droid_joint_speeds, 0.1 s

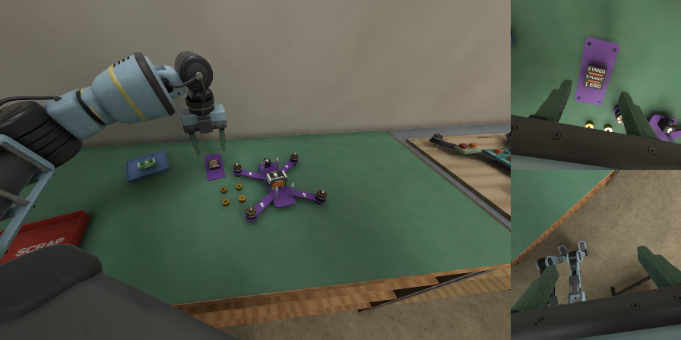R joints 27 122 29 122 128 -90 42, 365 -339 206, 0 0 -100, 0 -100 0, 110. L joints 123 46 -79 88 -89 101 -103, 572 292 74, 0 -1 -100, 58 -82 0, 65. Torso joints 329. Base. Head 19 44. Camera 217 27 383, 68 24 -69, 33 -95 0

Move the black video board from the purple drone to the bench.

[0.00, 0.00, 0.00, 0.00, 0.00, 0.00, 0.00, 0.00, 0.08, -0.34, 0.07, 0.10, 0.09, 0.11, 0.45, 0.41, 0.000, 0.000, 0.000, 0.00, 0.00, 0.00]
